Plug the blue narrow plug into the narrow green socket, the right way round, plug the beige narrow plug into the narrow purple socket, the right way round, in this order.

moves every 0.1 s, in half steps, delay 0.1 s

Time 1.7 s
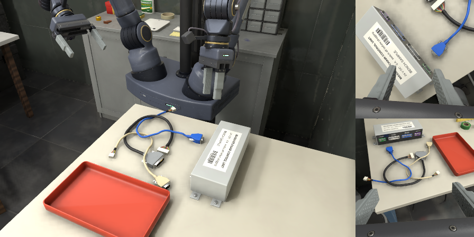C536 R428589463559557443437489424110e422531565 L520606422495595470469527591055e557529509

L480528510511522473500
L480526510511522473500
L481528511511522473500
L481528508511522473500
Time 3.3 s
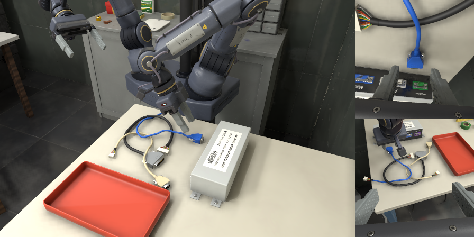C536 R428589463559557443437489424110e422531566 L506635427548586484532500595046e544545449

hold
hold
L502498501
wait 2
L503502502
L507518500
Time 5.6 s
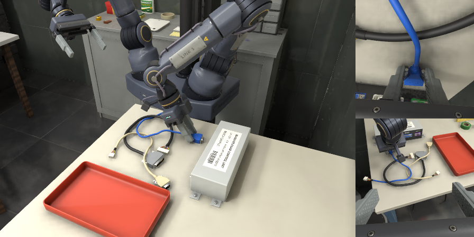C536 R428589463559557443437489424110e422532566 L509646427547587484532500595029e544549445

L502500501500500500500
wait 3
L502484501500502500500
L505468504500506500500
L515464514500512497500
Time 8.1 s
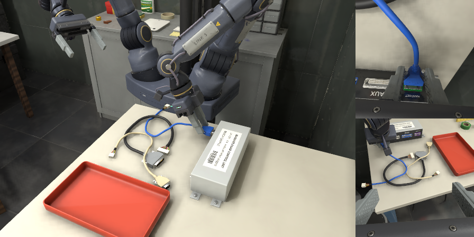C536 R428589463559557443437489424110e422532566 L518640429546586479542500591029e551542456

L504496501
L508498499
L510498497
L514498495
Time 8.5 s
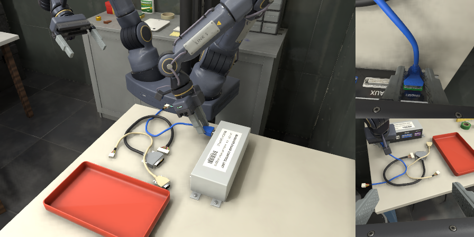C536 R428589463559557443437489424110e422532566 L518640429545587479542500591029e551541457

L519498495498500499500
L523498493
L524500491
L522500491
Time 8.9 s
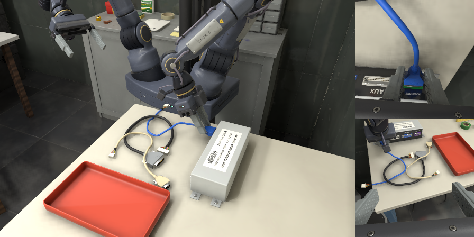C536 R427589463559556443437489424110e422532566 L519640429544587479543500590029e553540458

R504498501
R504498501 L512500497
L504500501
L500500503e495510481
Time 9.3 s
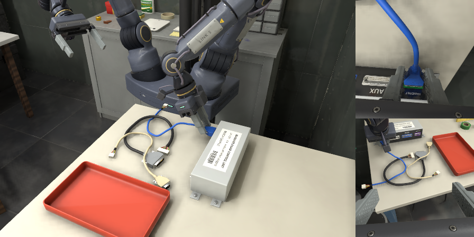C536 R428589463559556443437489423110e422532566 L519640428544587479543500590029e553540459

L496500505
hold
R500500503
hold
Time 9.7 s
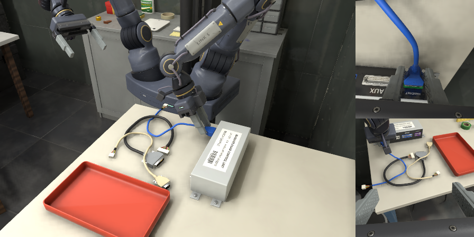C536 R428589463559557443437489424110e422531565 L519640428546586478542500591029e552541456

hold
L500498503500500500500
hold
hold
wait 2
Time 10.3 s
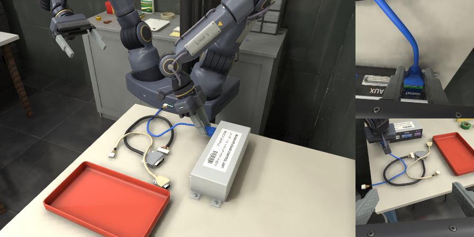C536 R428589463559557443437489424110e422531566 L519640428546586478543500591029e552541456

hold
hold
hold
L500498503500500500514
hold
R500498503
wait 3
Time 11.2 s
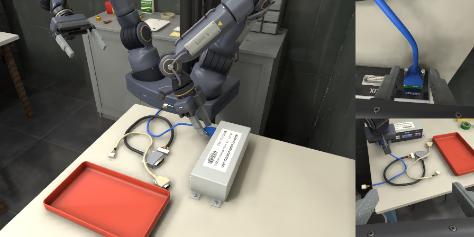C536 R428589463559557443437489424110e422531566 L519640429546586478543500591043e552541456

L488474503502500501500
L473452502
L459454478499502502500
L448472450500504500500
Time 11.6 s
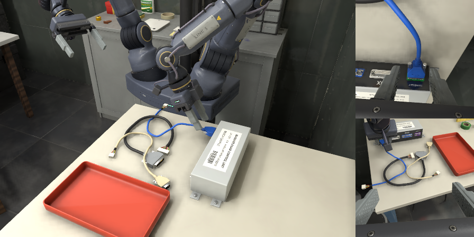C536 R428589463559557443437489424110e422531566 L516634428546586478543500590043e552540458

L444488429500512500500
L442498421498518499500e468538443
L446502423498522499500e470538447
L444504422498526499503e468536453
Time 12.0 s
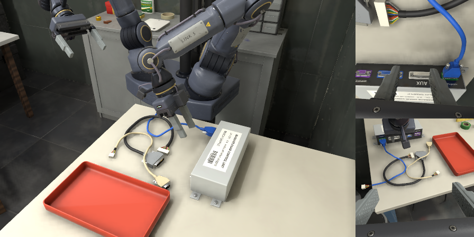C536 R428589463559557443436489424110e422531566 L503632413544586474551500586043e546545449

L444504422498528499500e466534459
L445504420498528499500e465536463
L446506423497526500500e464536465
L451508429497520500500e464536468
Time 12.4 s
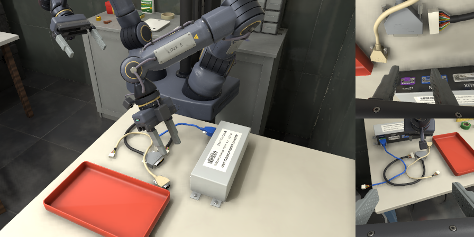C536 R428589463559557443436489424110e422531566 L491633396539586466567499574046e539553440

R502498501 L458512443497514500500
L470514457497508500500
L484508478
L495502494
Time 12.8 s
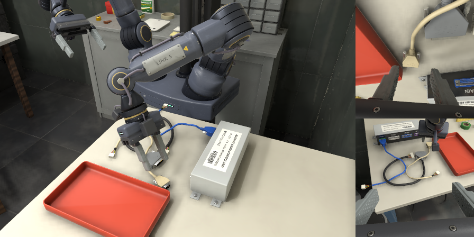C536 R428589463559557443437489424110e422531566 L483636385536585462573500569046e532560434

hold
hold
L502516497502500501496
L505534494
L506540492
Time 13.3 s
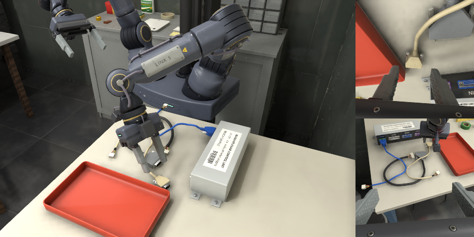C536 R428589463559557443437489424110e422531566 L483637384535585462573500568046e531561433

L506536495
L507526498
L503518500
L502508501
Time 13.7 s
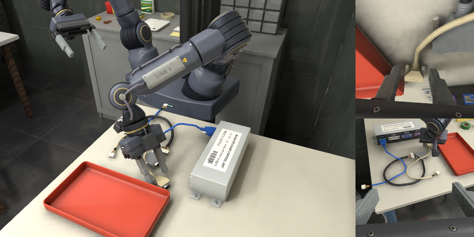C536 R428589463559557443437489424110e422531566 L484645382535586462573500568042e531564431

L502502501
hold
L502498501500500500460
L502498501500500500460
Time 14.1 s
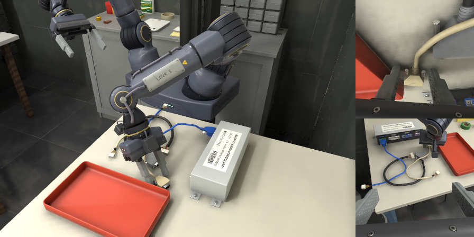C536 R428589463559557443437489424110e422531566 L484646382535586462573500568042e530565431

L502498501500500500460
L502498501500500500466
hold
hold
hold
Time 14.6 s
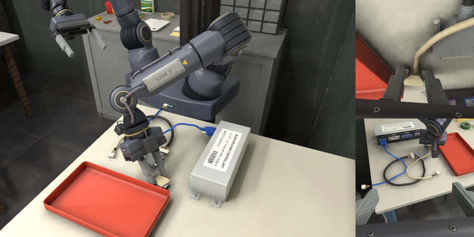C536 R428589463559557443437489424110e422531566 L484646382535586463573500568029e530565431

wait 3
L500484503499496502500e503502500
L505472504500490500500
L512468507500482500500
L517474513500474500500
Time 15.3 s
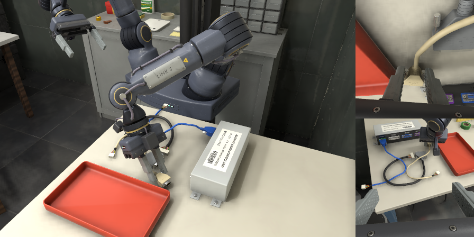C536 R428589463559557443437489424110e422532566 L485643383537586464569500572029e531564431

L523484515498472499500
L528492516500472497500
L529496518501472498500
L531498516500472500500
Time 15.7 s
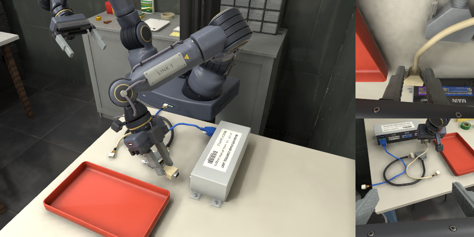C536 R428589463559557443437489424110e422532566 L490640385544585472553500585029e531562432

L531500512500480500500
L528502506500488500500
L516502502
L506500502
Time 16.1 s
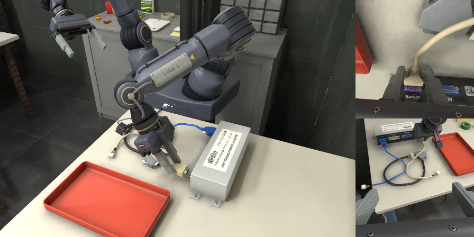C536 R428589463559557443437489424110e422532566 L496640387547585478542500591029e533562433

hold
hold
L504498498
L508498496
L510498497e509506494
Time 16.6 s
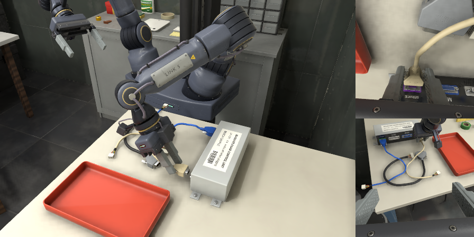C536 R428589463559557443437489424110e422532566 L496640387547585478542500591029e533561433

L508498499e508504496
hold
L502498501
hold
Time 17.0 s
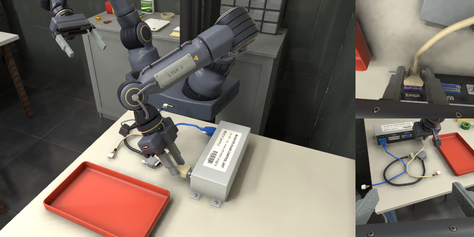C536 R428589463559557443437489424110e422531566 L498640386547585478542500591029e535562433

hold
L503498500
L506498499
L508500499499498502500
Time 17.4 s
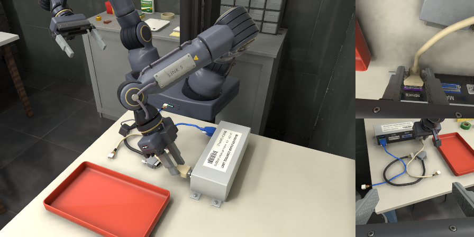C536 R428589463559557443437489424110e422531566 L498640386547585478542500591029e535562433

L511498496
L514498495500500500500
L520500493
L524500491
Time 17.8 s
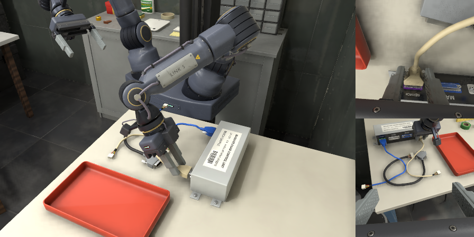C536 R428589463559556443437489424110e422531566 L499640386546586479542500591029e536561433

L526500489
L526500489
L519500492
L511500496
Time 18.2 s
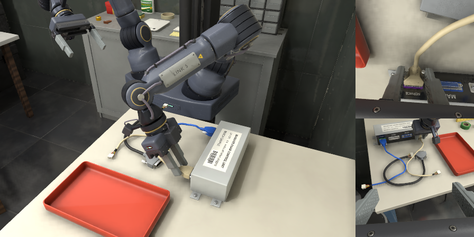C536 R427589463559556443437489424110e422531566 L500640385545587479542500591029e537561433

L506500499
L500500503
L498500503
hold
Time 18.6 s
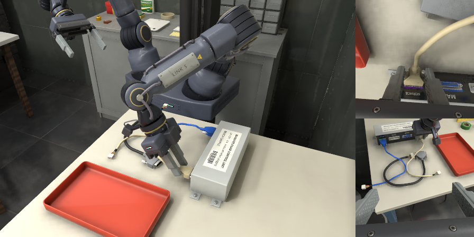C536 R428589463559557443437489423110e422531566 L500640385546586479542500591029e536561433

hold
R500500503
L498498503500500500514
hold
hold
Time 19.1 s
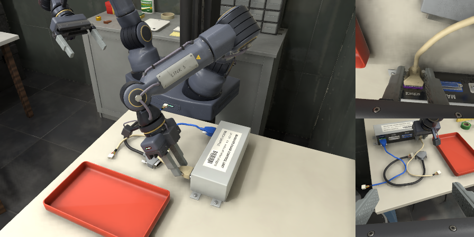C536 R428589463559557443437489424110e422531566 L500640385548585478542500591029e536561433

hold
hold
hold
R502498501 L500496503
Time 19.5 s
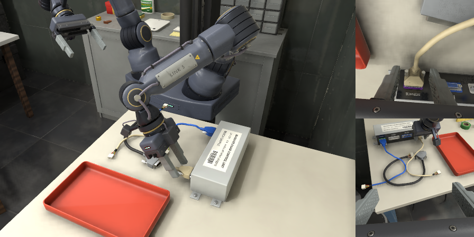C536 R428589463559557443436489424110e422531566 L499640386547585478542500591043e535561433

L495478506
L490454513
L490432523e505476519
L497420533e513468525
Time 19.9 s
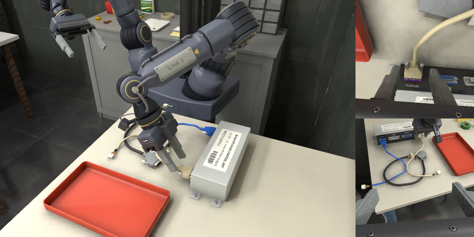C536 R428589463559557443437489423110e422531566 L498634387547585478542500591043e535559435

L507418543e519460535
L513420545e522458540
L514434541
L512450534
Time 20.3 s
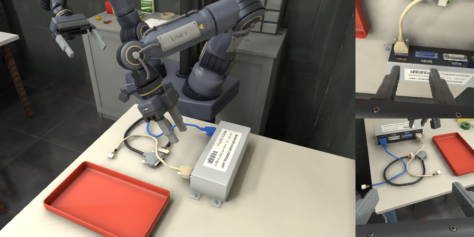C536 R428589463559557443437489423110e422531566 L499617396547585478542500591043e539551442

L505472519
hold
hold
hold
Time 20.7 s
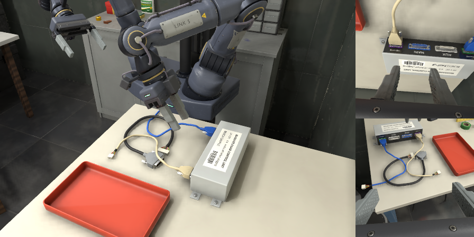C536 R428589463559557443437489424110e422531566 L500612399547585478542500591043e541547446

hold
hold
hold
hold
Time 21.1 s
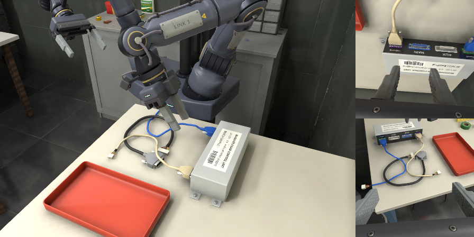C536 R428589463559557443437489424110e422531566 L500612399547585478542500591043e541547446

hold
hold
hold
hold
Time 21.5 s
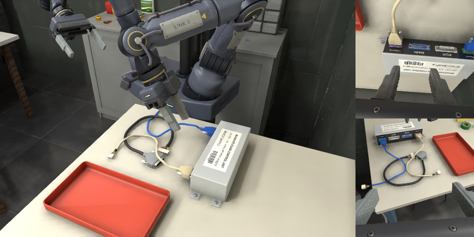C536 R428589463559557443437489424110e422531566 L500612399547585478542500591043e541547446

done
